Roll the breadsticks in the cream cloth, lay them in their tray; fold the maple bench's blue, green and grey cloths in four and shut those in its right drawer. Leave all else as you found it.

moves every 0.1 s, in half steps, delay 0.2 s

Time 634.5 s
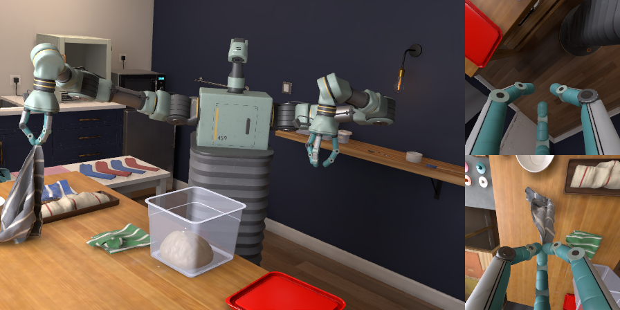C514 R365586588491599490592512536000t500491645i507505644m497501642e377553660 L577594617496600493445504583030t500523646i520488647m480489647e635555660

R506444517499494502500e513462501
R508446518501492503500e514460503
R508446518501492503500e515460506
R510446519499492504500e510464506
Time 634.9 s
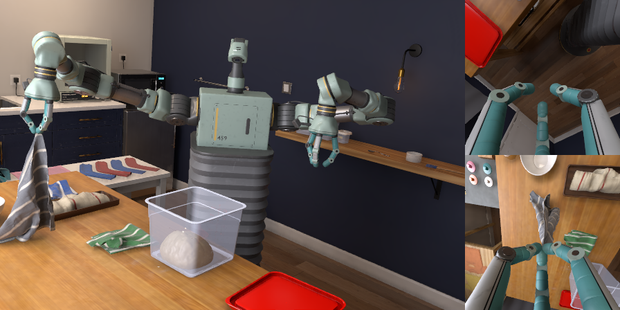C514 R365578590490599489591513540000t500491645i507505644m497501642e378547661 L577594617496600493445504583030t500523646i520488647m480489647e635555660

R509448521499492504500
R511450522499492504500
R509450521501490503500
R512450520501490503500
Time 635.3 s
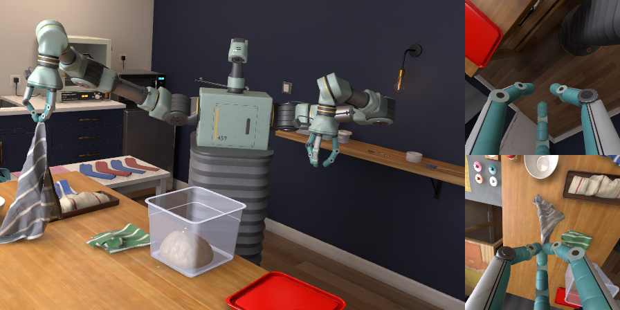C514 R366570592489599488589515544000t500491645i507505644m497501642e379542663 L577594617496600493445504583030t500523646i520488647m480489647e635555660

R512452520499490502500
R512454520499490502500
R513454522499488504500
R515452523500488504500
